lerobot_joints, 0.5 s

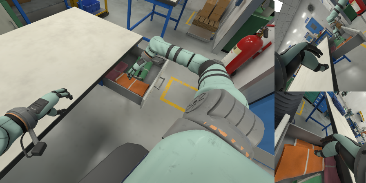R joints 21 71 -17 85 132 -84 -55, 444 -418 785, 1 -2 -100, 23 97 -1, 44, tips 17 33 104, 18 89 104, 3 90 105. L joints 125 44 -129 131 144 45 -53, 417 -29 921, 22 -36 -91, -45 79 -42, 35, tips 13 -15 105, 17 -63 106, 3 -63 106. Torso joints 200. Base. Head -43 49. Camera 140 -55 1308, 34 -45 -83, -67 -73 12
{"right_j1.pos": 21.1, "right_j2.pos": 71.3, "right_j3.pos": -17.1, "right_j4.pos": 84.8, "right_j5.pos": 132.0, "right_j6.pos": -84.3, "right_j7.pos": -54.7, "right_grip.pos": 54, "right_thumb_x.pos": 16.6, "right_thumb_y.pos": 33.3, "right_thumb_z.pos": 104.4, "right_index_x.pos": 17.8, "right_index_y.pos": 89.2, "right_index_z.pos": 104.2, "right_middle_x.pos": 3.5, "right_middle_y.pos": 89.8, "right_middle_z.pos": 105.3, "left_j1.pos": 125.1, "left_j2.pos": 43.8, "left_j3.pos": -129.2, "left_j4.pos": 130.6, "left_j5.pos": 144.3, "left_j6.pos": 45.4, "left_j7.pos": -53.4, "left_grip.pos": 43, "left_thumb_x.pos": 12.9, "left_thumb_y.pos": -15.4, "left_thumb_z.pos": 104.5, "left_index_x.pos": 17.4, "left_index_y.pos": -62.6, "left_index_z.pos": 105.7, "left_middle_x.pos": 3.1, "left_middle_y.pos": -63.0, "left_middle_z.pos": 105.7, "t1.pos": 200.4, "forward.pos": 0.0, "left.pos": 0.0, "turn_left.pos": 0.0, "pan.pos": -43.0, "tilt.pos": 48.8}

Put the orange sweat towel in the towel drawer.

{"right_j1.pos": 31.3, "right_j2.pos": 65.1, "right_j3.pos": -25.3, "right_j4.pos": 77.4, "right_j5.pos": 129.4, "right_j6.pos": -97.2, "right_j7.pos": -62.4, "right_grip.pos": 54, "right_thumb_x.pos": 16.6, "right_thumb_y.pos": 33.5, "right_thumb_z.pos": 104.3, "right_index_x.pos": 17.7, "right_index_y.pos": 88.7, "right_index_z.pos": 104.4, "right_middle_x.pos": 3.5, "right_middle_y.pos": 90.0, "right_middle_z.pos": 105.3, "left_j1.pos": 125.1, "left_j2.pos": 43.8, "left_j3.pos": -129.2, "left_j4.pos": 130.6, "left_j5.pos": 144.2, "left_j6.pos": 45.4, "left_j7.pos": -53.4, "left_grip.pos": 44, "left_thumb_x.pos": 12.8, "left_thumb_y.pos": -15.5, "left_thumb_z.pos": 104.5, "left_index_x.pos": 17.4, "left_index_y.pos": -63.0, "left_index_z.pos": 105.9, "left_middle_x.pos": 3.5, "left_middle_y.pos": -62.8, "left_middle_z.pos": 105.6, "t1.pos": 200.4, "forward.pos": -0.1, "left.pos": 0.0, "turn_left.pos": 0.0, "pan.pos": -42.9, "tilt.pos": 48.8}
